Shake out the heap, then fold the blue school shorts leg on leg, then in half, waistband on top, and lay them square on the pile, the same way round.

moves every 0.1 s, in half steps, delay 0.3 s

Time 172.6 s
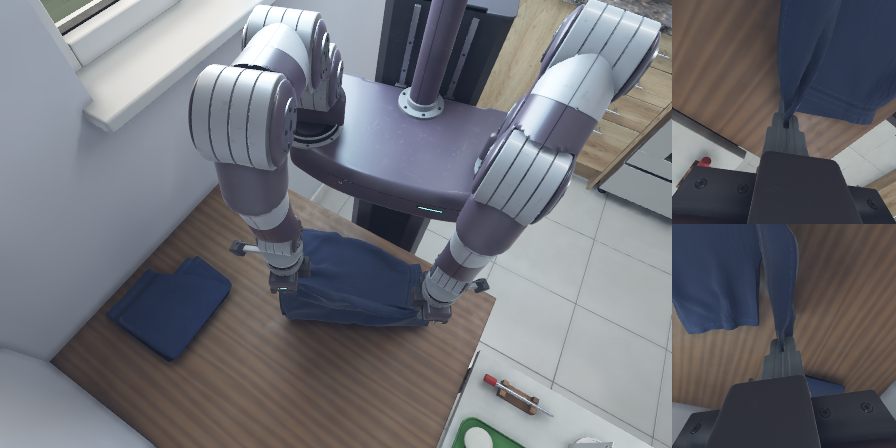C558 R482692333500600500496500400003e482565328 L558712326500600500503500600004e558585327

R497498494 L497498494500502500500 B495500500
R497498494 L498498492 B495500500
R496500491 L497498489500500500500 B494500500
R495500485 L496498486 B492500500
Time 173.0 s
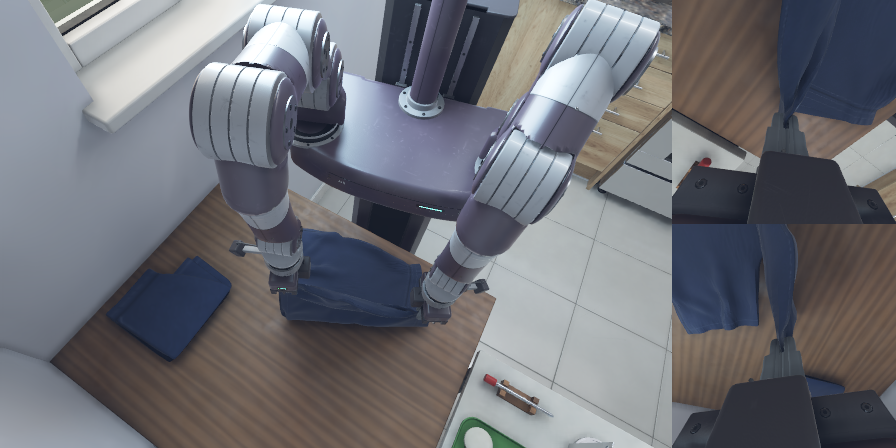C558 R482692333500600500496500400003e482565329 L558712326500600500503500600004e558585327

R495498485 L495498485 B491500500
R495498485 L495498485 B491500500
R494498483 L494498483 B490500500
R493498480 L493500480 B489500500
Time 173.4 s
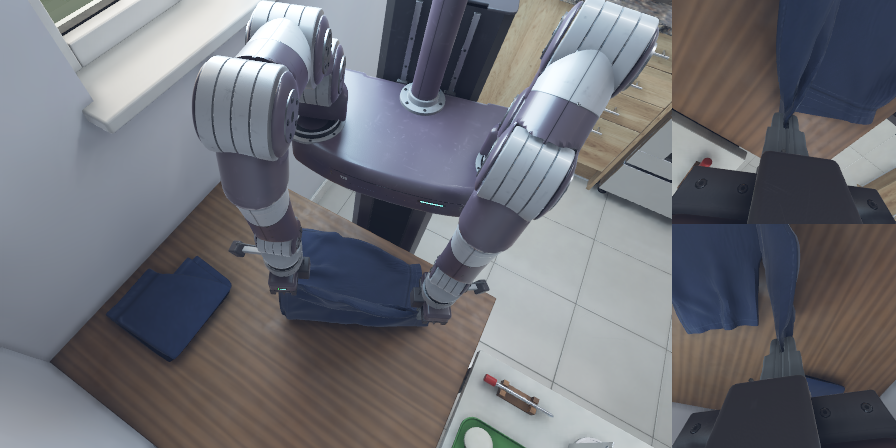C558 R482692333500600500496500400003e482565331 L558712326500600500504500600004e559585329

R494498478 L493500480 B488500500
R492500477 L492498477 B487500500
R492498477 L493498475 B487500500
R492498474e497500501 L492498474e494500478 B486500500
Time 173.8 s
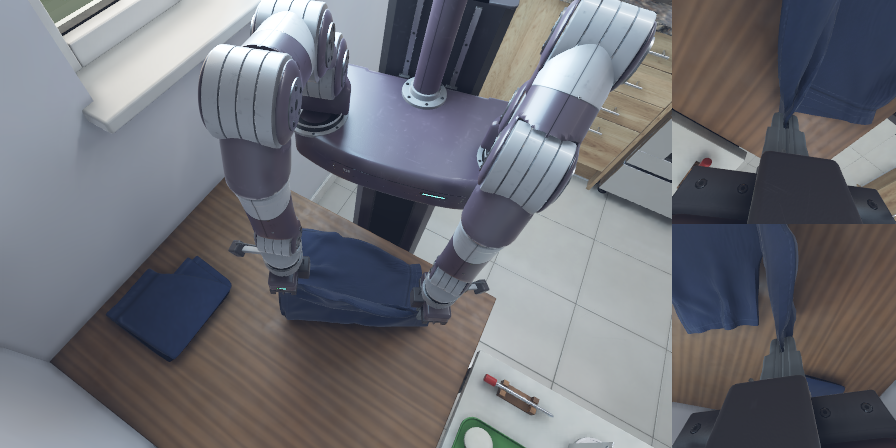C558 R482692333500600500496500400003e483565336 L557712326500600500504500600004e561585332

R491498472 L490498473e490500473 B485500500
R491500472e497502498 L490498473e488500472 B485500500
R491498472e500504500 L491498472e489500471 B484500500
R489498471 L491500472e491502472 B484500500
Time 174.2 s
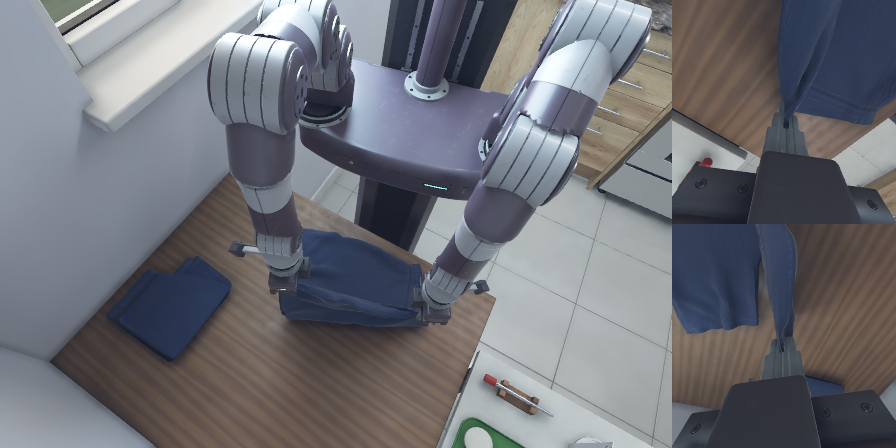C558 R482692332500600500496500400003e484565340 L557712326500600500504500600004e562585334

R489498471 L491498472e492502477 B483500500
R489498471 L490498469 B483500500
R490498469 L488498468 B483500500
R490498469 L488498468 B483500500
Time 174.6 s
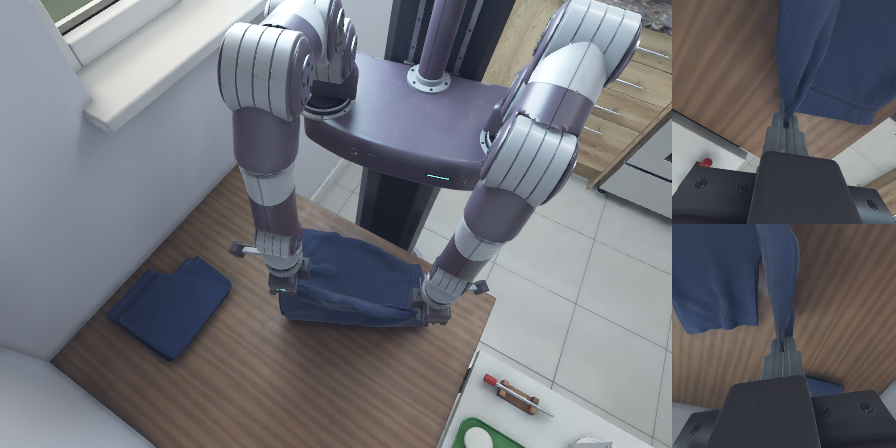C558 R482692332500600500496500400003e485566346 L557712326500600500504500600004e562585334

R488498468 L488498468 B482500500
R488498468 L489498466 B482500499
R488498468 L490498469 B482500499
R489498466 L490498469 B482500500
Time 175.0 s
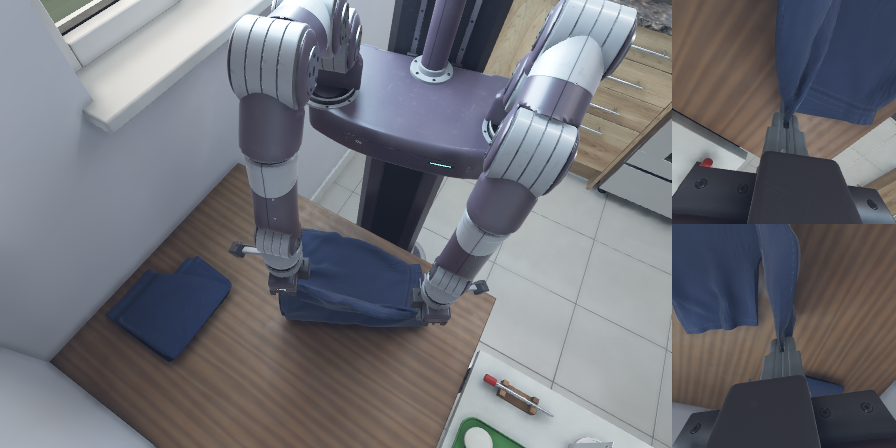C558 R482692332500600500496500400003e487567352 L557712326500600500504500600004e563586338

R490500469 L490498469 B483500500
R490498469 L488498468 B483500500
R488498468 L488498468 B483500500
R490498469 L488498468 B483500500
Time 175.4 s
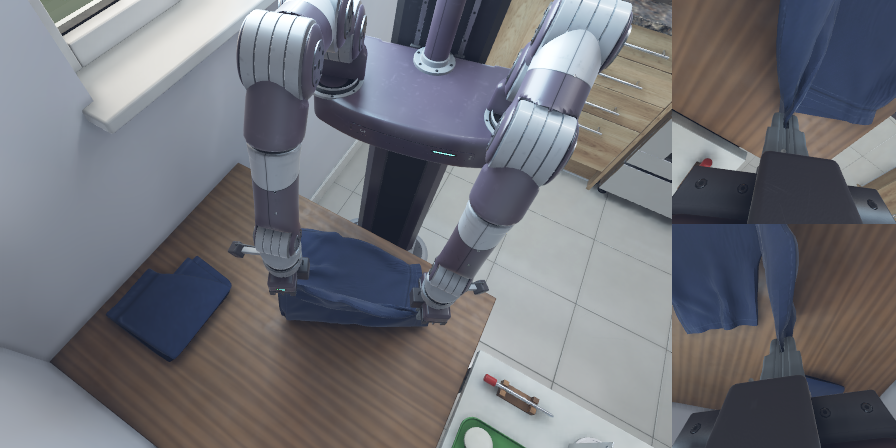C558 R482692332500600500496500400003e488570358 L557712326500600500504500600004e566587343

R491498472 L491498472 B484500500
R489498471499500502500 L491498472 B484500500
R490498473 L491498472 B484500500
R492498474 L492498474 B485500500
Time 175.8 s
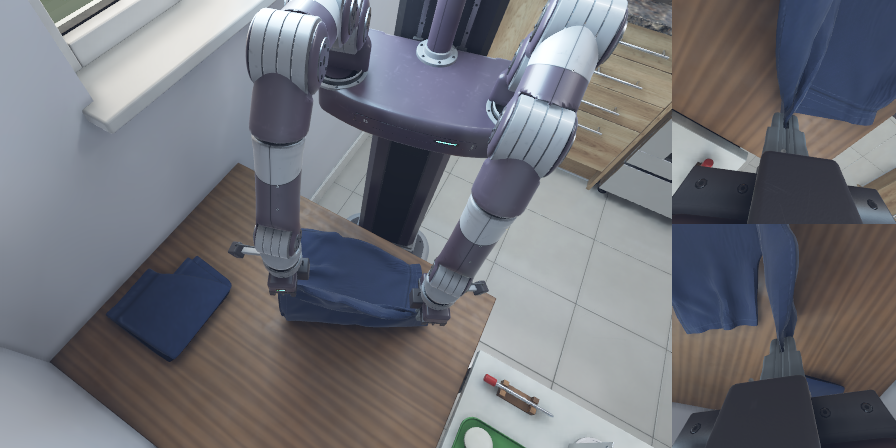C558 R482692332500600500496500400003e490572363 L557712325500600500504500600004e568589347

R492498474 L492498474 B486500500
R492498474 L491498476 B487500500
R492500477 L492498477 B487500500
R491498479 L492498477 B488500500
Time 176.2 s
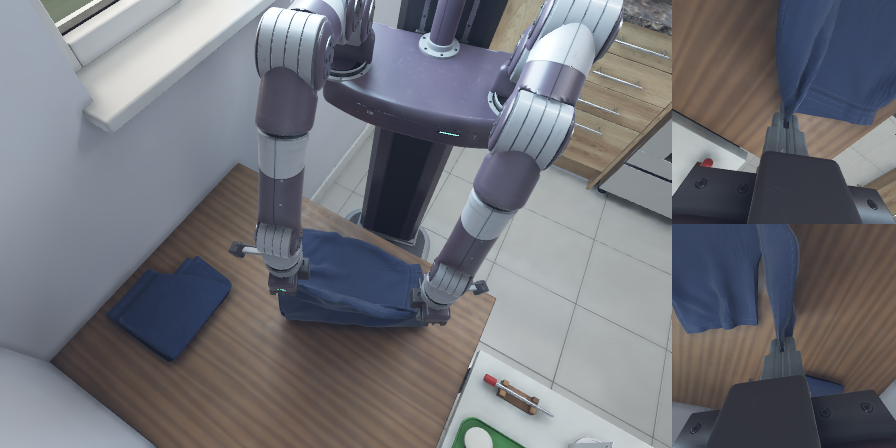C558 R482692332500600500496500400003e491576369 L557712326500600500504500600004e570591352

R493498480 L495498481 B489500500
R494498483 L494498483 B489500500
R494498483 L493498484 B490500500
R495498485 L495498485 B491500500
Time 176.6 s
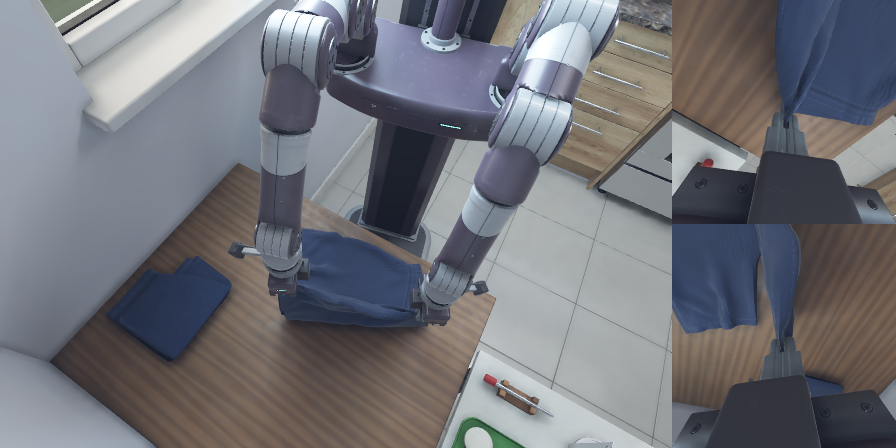C558 R482692332500600500496500400003e492578372 L557712325500600500504500600004e571593355

R495498488 L496498486 B493500500
R497498489 L497498489 B493500500
R498498492 L496498491 B494500500
R497498494 L497498494 B495500500
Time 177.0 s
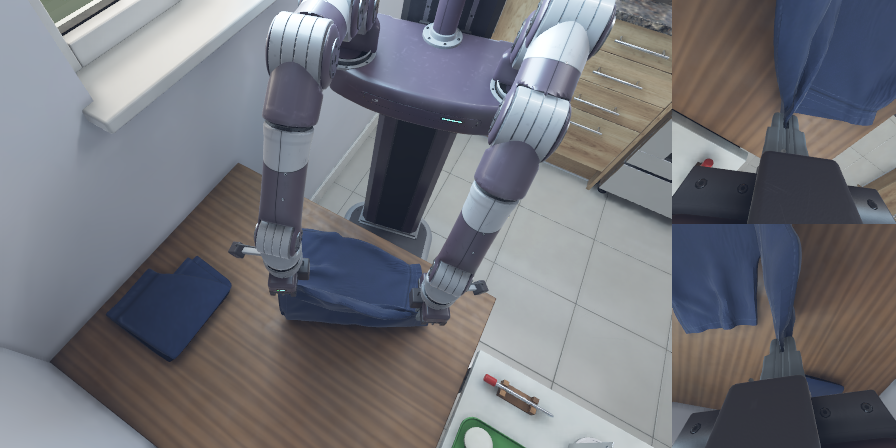C558 R482692332500600500496500400003e493580375 L557712326500600500504500600004e572594358

R498498496 L499498497 B497500500
R499498497 L499498497 B498500500
hold
R500498500
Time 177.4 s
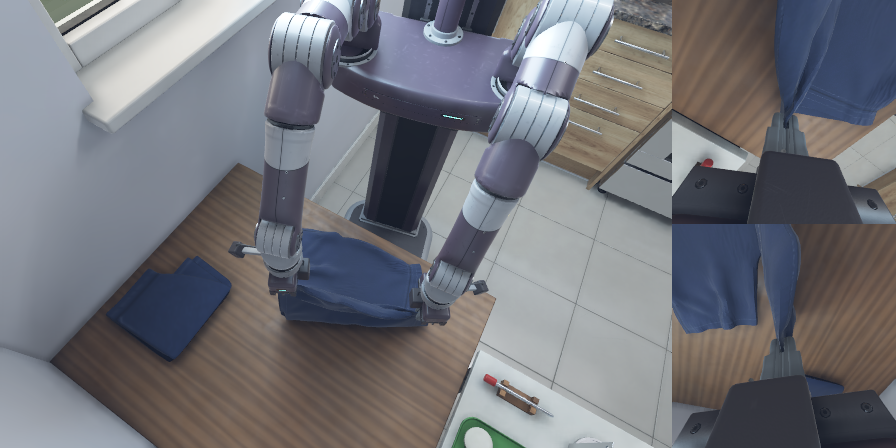C558 R482692332500600500496500400003e494582377 L557712326500600500504500600004e572595359

hold
hold
hold
hold
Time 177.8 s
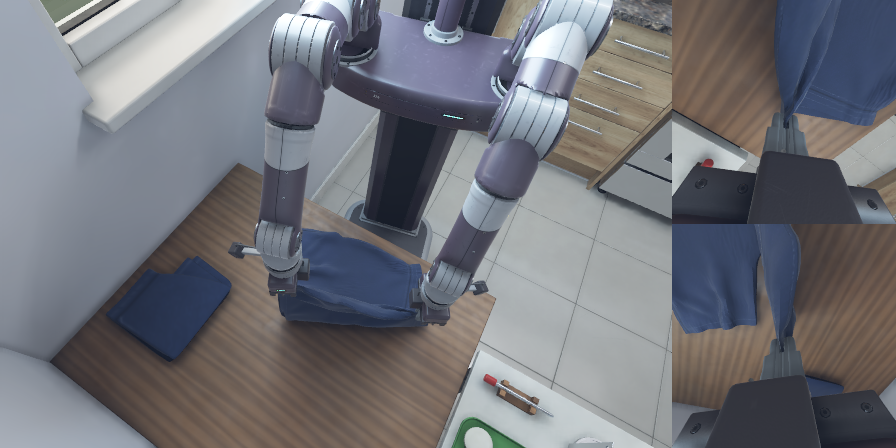C558 R482692332500600500496500400003e494582377 L557712325500600500504500600004e573596360

R504498530495500501500 L502498520496500502500
R504498558492502502500 L504498537491502504500
R504498569489502503500 L506496545488502505500
R505502567489502503500 L506496542490502506500
R504506562489500503500 L505498540490500506500
R504508558489500503500 L504500537490500506500
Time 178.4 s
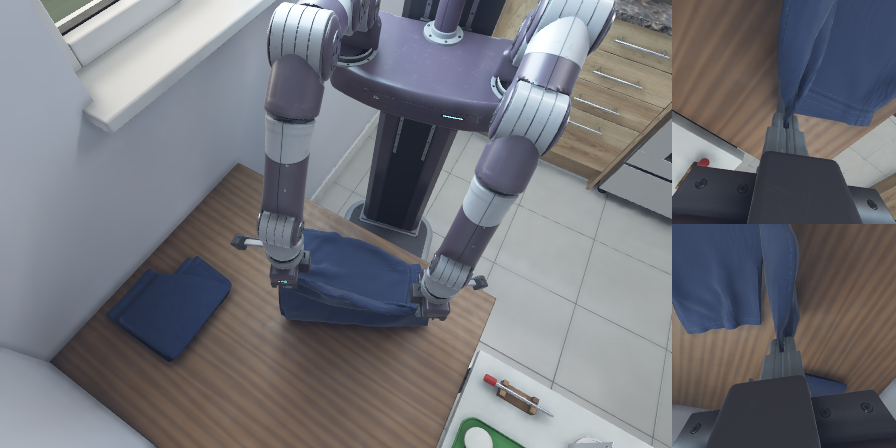C558 R482692337499600496496496400003e493578379 L557712329499600497504503600004e572593362

R504508553489502503500 L504500537490502506500
R503508550491502504500 L503500534490502506500
R503510548488502505500e499498506 L503502534490502506500e498496512
R504516546488500505500e498502503 L504504532489500507500e493498505
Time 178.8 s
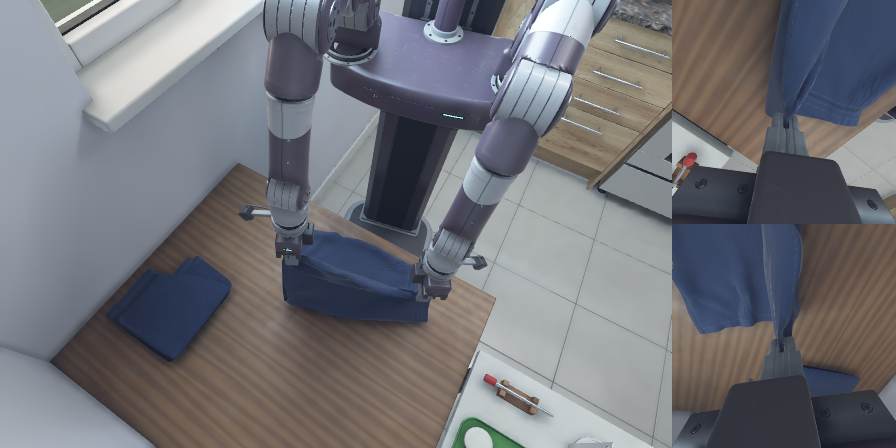C558 R483694352496599487495487401003e492571384 L558712338494599488505512599004e573589367

R502522545488500505500 L503508532489500507500e493504505
R501528542488502505500 L502510529489502507500
R502530540488502505500 L503512527490502506500
R503532539488502505500 L505514528490502506500
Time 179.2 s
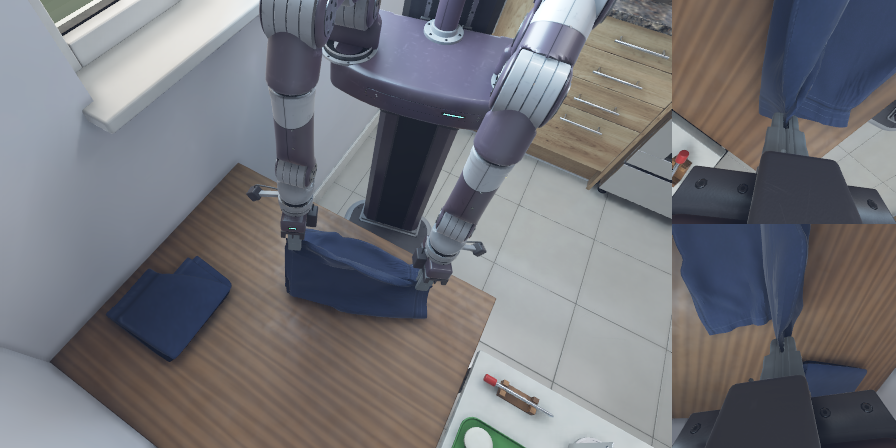C558 R483696360493598480495480402003e491572385 L559713344490598482505519598004e572588369

R502534536488502505500 L503516527491502508500
R503536532488500505500 L502516524491500508500
R504536530491500504500 L503516523492500507500
R502534529491500504500 L502516520493500505500
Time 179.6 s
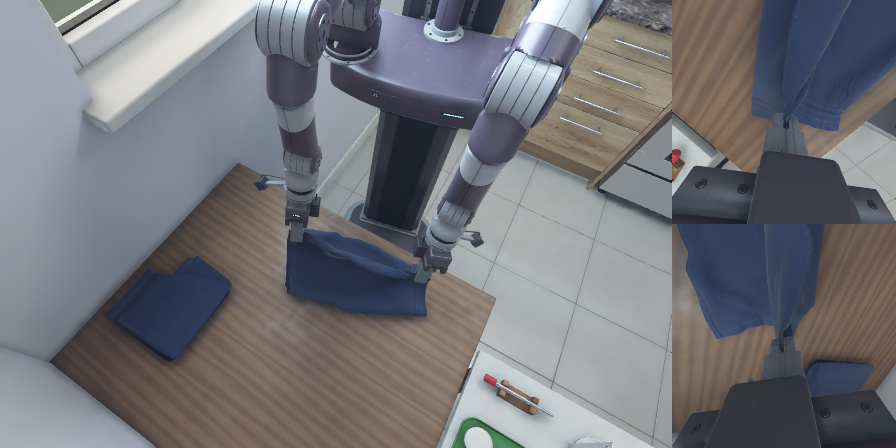C558 R483703369490596472494472404003e489579385 L559715350485596475505526596004e571591371

R501532526493500505500 L502516520493500505500
R503532523493500505500 L503516518494500506500
R504532521494502503500 L504516516494502506500
R504532521494502503500 L503516515494500506500
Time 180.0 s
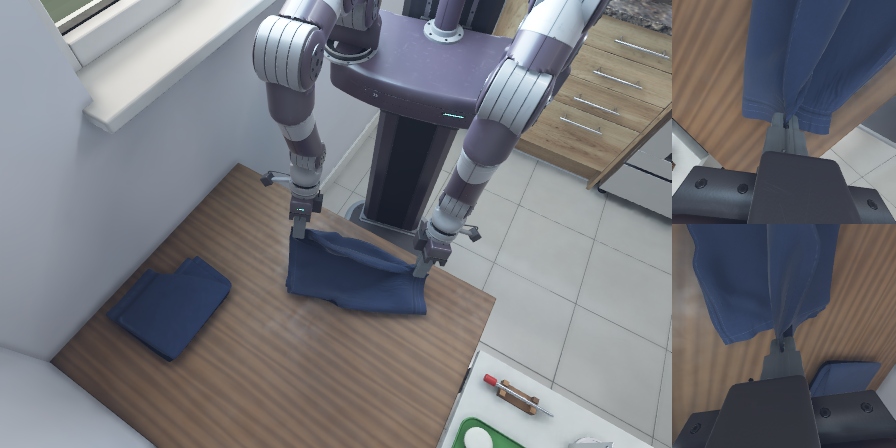C558 R483712376487593465495464407003e486592384 L559720355480593468504533594004e570597374

R502532520494500503500 L503516515495500504500
R501532519494500503500e499542518 L503516515495500504500
R502532517494500503500 L503518515495500504500
R503530515 L502518513495500504500
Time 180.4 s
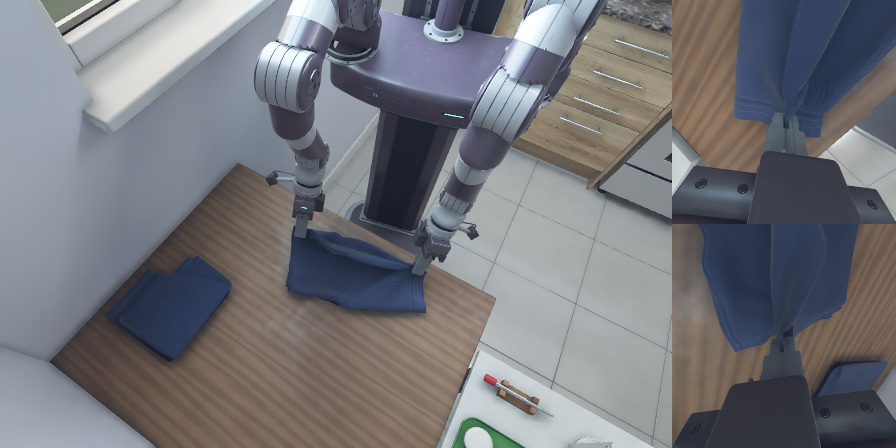C558 R484718379485591461496460408003e486599384 L560723358477591465503536593004e570601374

R502530513496500502500 L502518508
R501532510 L504520509496500502500
R501520505 L501512505
hold
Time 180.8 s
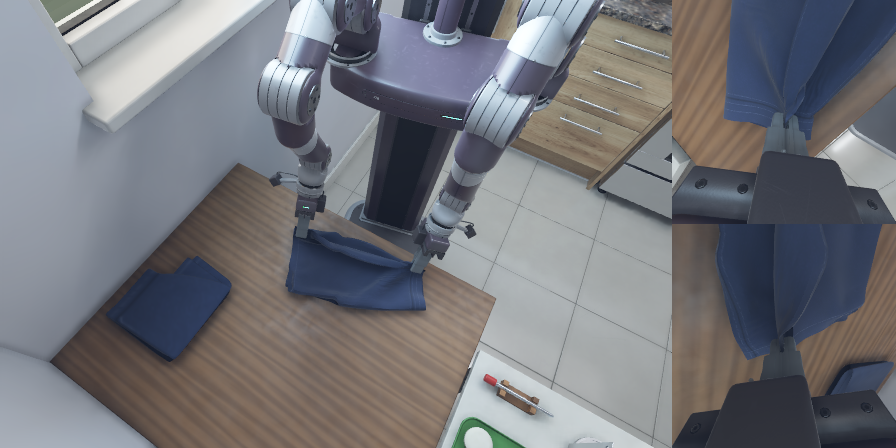C558 R484725383483589458497457410003e486609387 L560727360474589462502539592004e570607376

hold
hold
hold
hold
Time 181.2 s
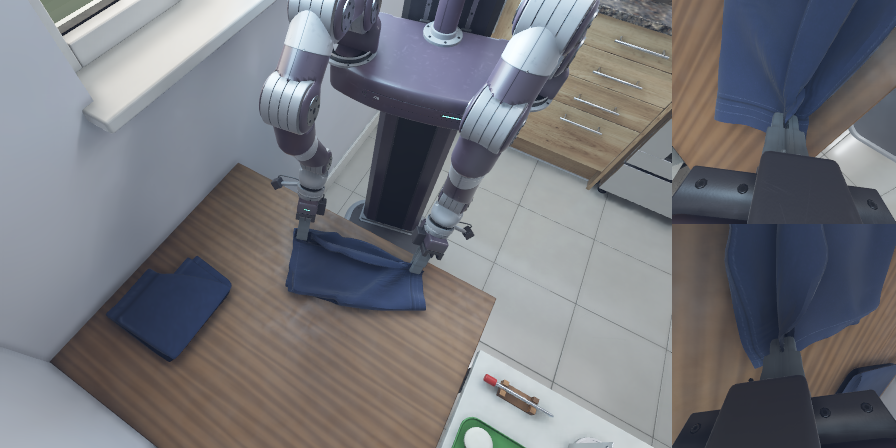C558 R484730384482589457497456410003e486614387 L560730361474588461502541591004e570611377

R500498507497500501500 L497498501
R502498513497500501510 L495498501500500500510
R501498510500500500509 L495498501500500500508
R500496504500500500510 L499496502500500500509
R500494500 L502494501
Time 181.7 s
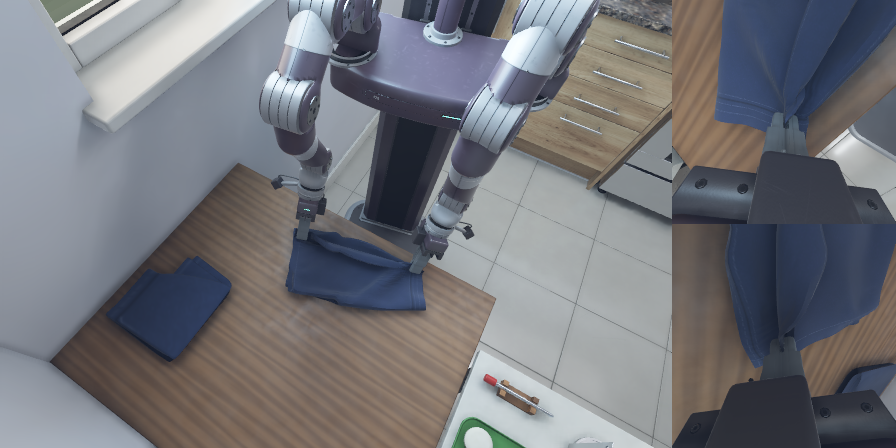C558 R484730384482588457497455411003e485614388 L560730361474588461502541591004e569610377

R502492501500500500515 L502492501500500500515
R502490501 L502492501
R501488503500500500505 L501490503500500500505
R502484504 L502484504
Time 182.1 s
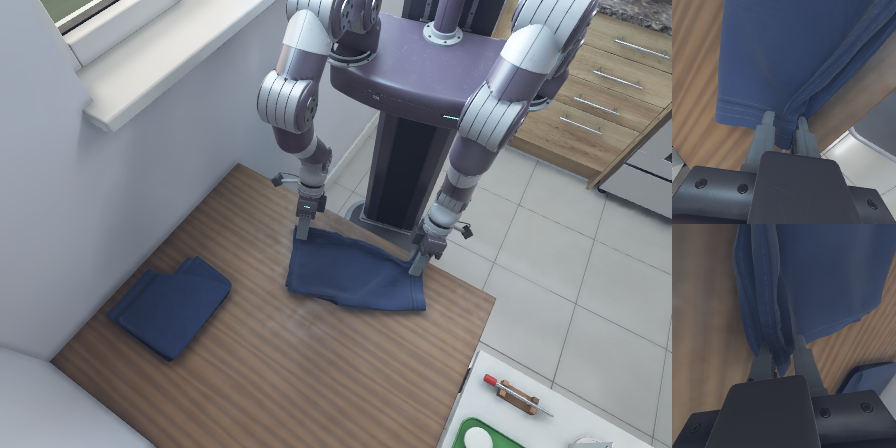C558 R484729385482588456497455411023e485614388 L559729361474588461502540591023e569610377

R503476506500500500505 L503476506500500500505
R506466510 L507466508
R507460516500500500505 L511458513499500502505
R510452519 L512450516
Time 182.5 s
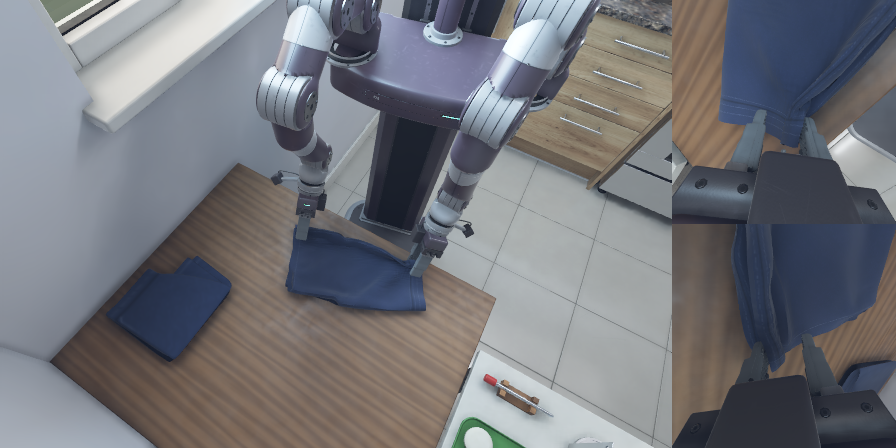C558 R484727386482588457497455411045e485611388 L559727362474589462502540592045e569606377

R511448518498502499503 L514448515500500500503
R516454504500512491500 L524454502501498494500
R522464490503522483504 L537462487504498489504
R527468481504528477500 L543466476505496487500
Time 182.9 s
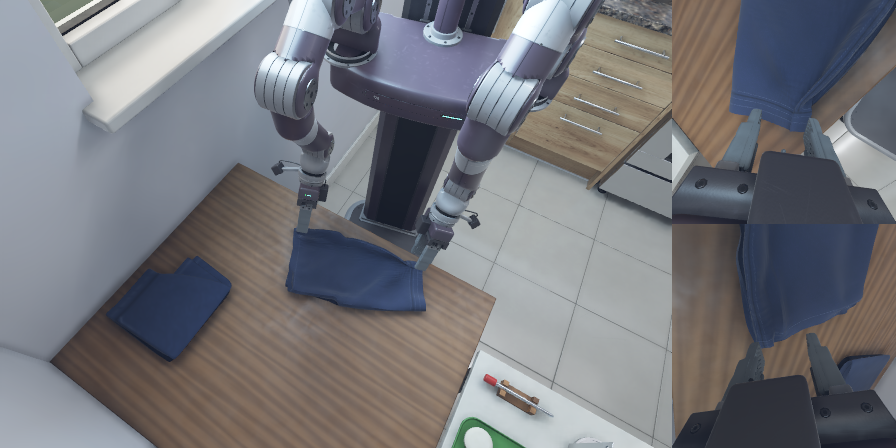C558 R485717389482588457497455411053e485602389 L561717364473588461501541591053e570597379

R528468479504530477504 L546468476506496490504
R527468481505530480500 L543468476506496490500
R526468483506530481503 L543466481507496488503
R526468483506530481500 L543466481507496488500
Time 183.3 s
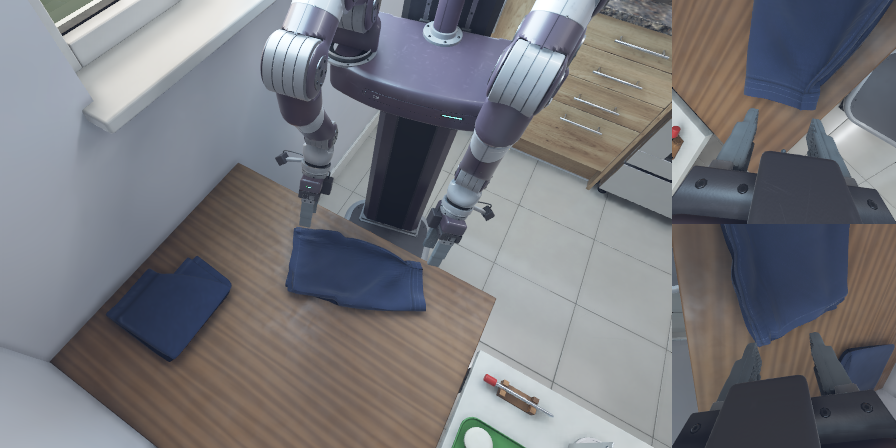C558 R489711387486591460480458412057e489594387 L567710362480591463503538592057e575589376

R526470483505530482504 L542466478508496491504
R525470484507532483500 L542468478508496491500
R524468482509532484504 L542466478508496491504
R524468482509530484500 L541466480509496492500
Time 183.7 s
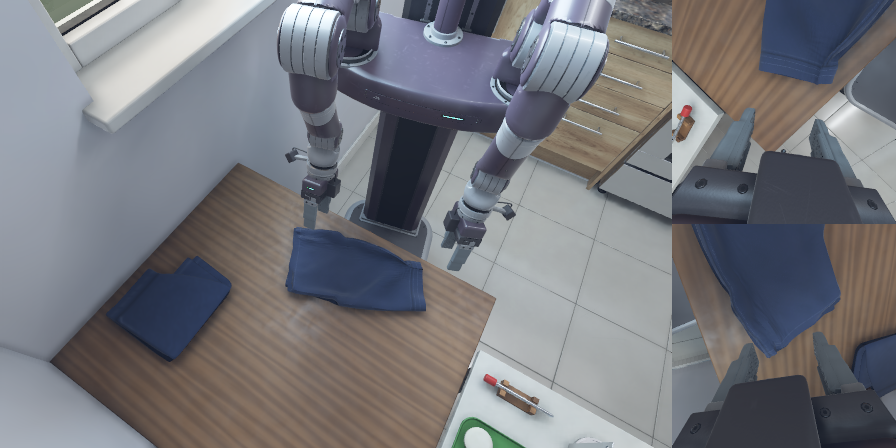C558 R495704383491594466455466418064e496583386 L577703358487594468503533594064e582580374

R524468482508532486503 L541466480509496492503
R523468483510532487500 L540466479508496493500
R523468483510532490504 L541466477510496494504
R523470483510532490500 L541466480510498494500
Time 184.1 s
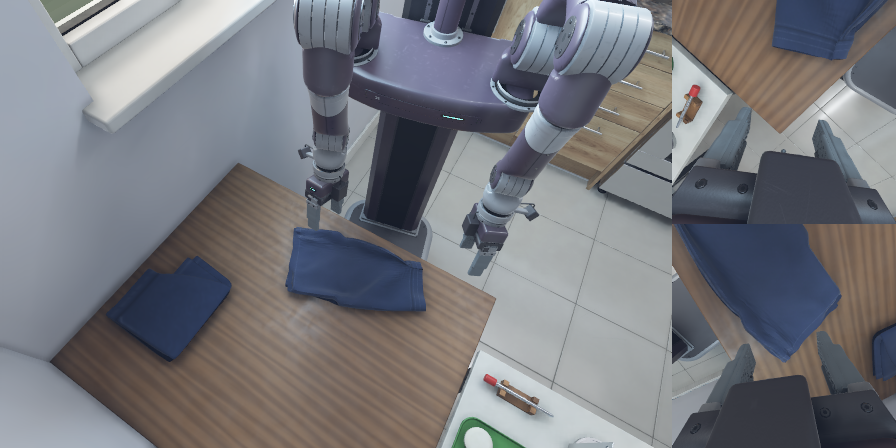C558 R501698379496596473433477429072e502573387 L586696353493596474502526596072e590572373

R526470483510532490504e509482508 L541466480510498494504e527470493
R524468482509532492500e508484507 L541466480511496497500e526470487
R523466481510532494503 L539466481511496497503
R523468483510534494500 L540466482511498497500
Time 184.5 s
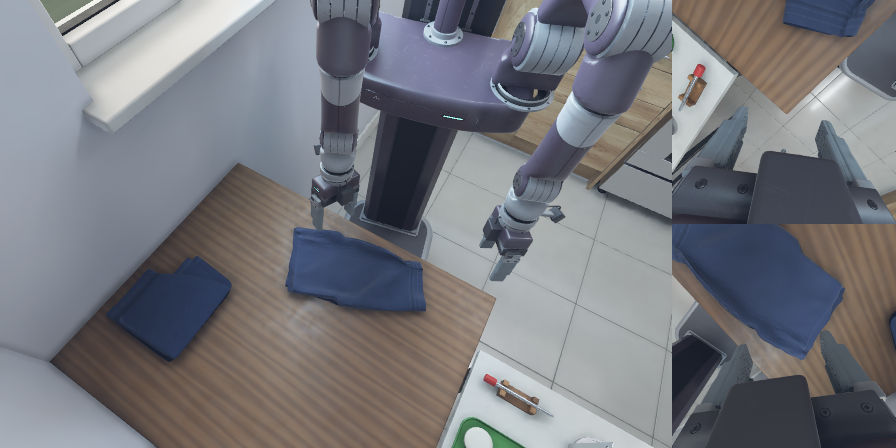C558 R506691375498598481417488446079e507565389 L594690349498598481501519598079e597565373

R525468484510534494504 L543466481510498499504
R524468482511534497500 L543464481510498499500
R524468482513532498504 L541464480512498500504
R523468483512534500500 L539466481512496500500
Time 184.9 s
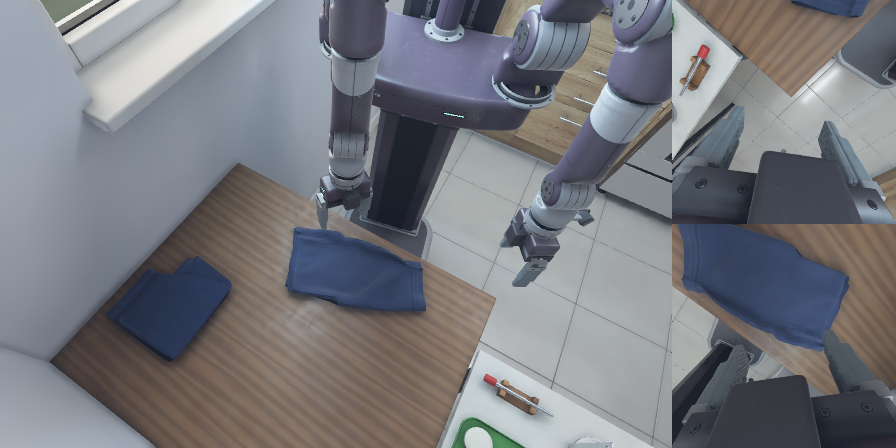C558 R511684371500599489406496468086e512559391 L602683345500599489500511599086e602559372

R521470484510532499500 L536468481510496499500
R514480492505520499500 L524478491
L507492500503500499500
L498498503
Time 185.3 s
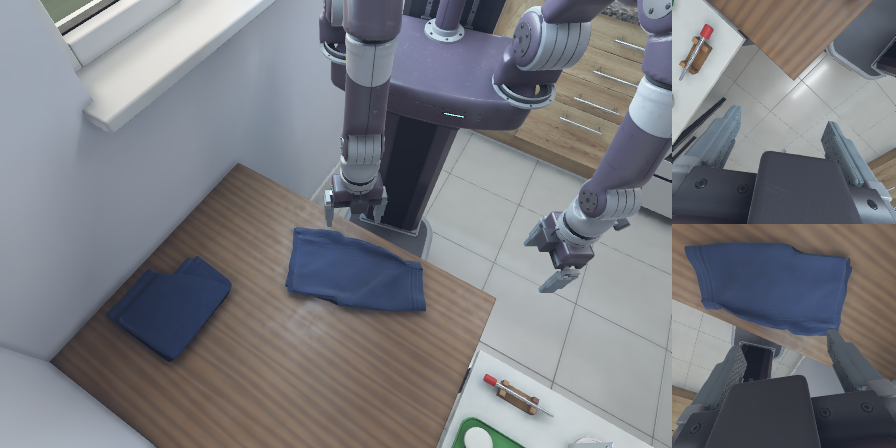C558 R516678367499600497400499492094e515555393 L611675340500600497497503600094e607555373

hold
hold
hold
hold
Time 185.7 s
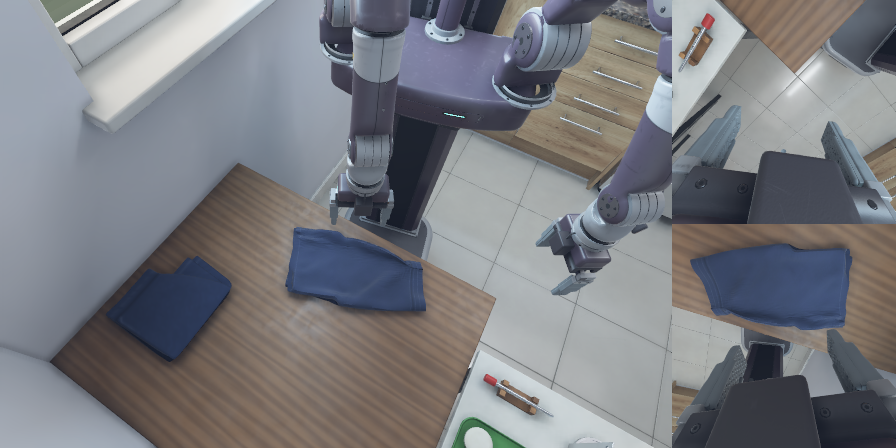C558 R518675365500600500400500500094e516554393 L614673339500600500497500600094e609555372

R498500503
L498498503
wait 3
R529512489499500502496
R561526477501502503493
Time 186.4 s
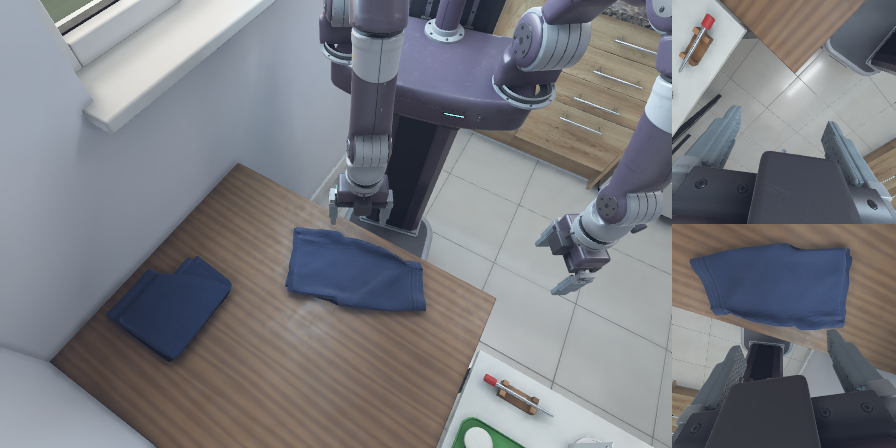C558 R518676366500600500400500500094e516554393 L614673339500600500497500600094e609555372

R575532474501502503500
R573532473499500502496
R569534475499500502500
R564536477499500502497 L498498503
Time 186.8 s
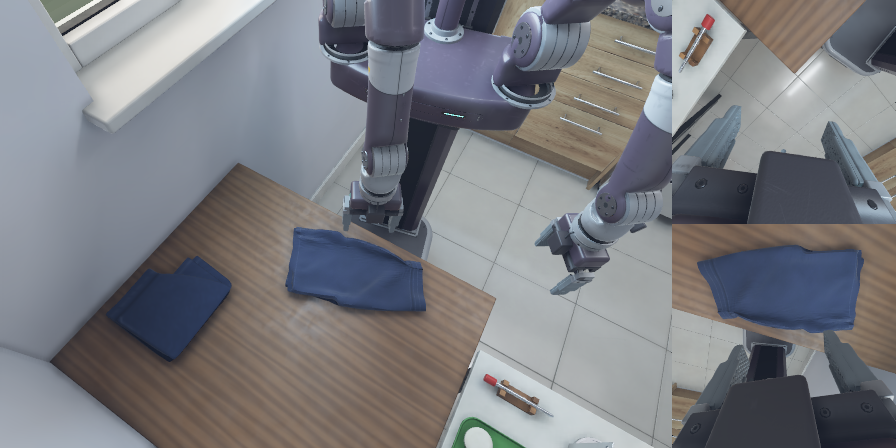C558 R528680362498600500400498501087e524559390 L614673339500600500497500600094e609555372

R561536477499502502500
R559536478499502502496
R553538480497500501500
R549538482497500501497
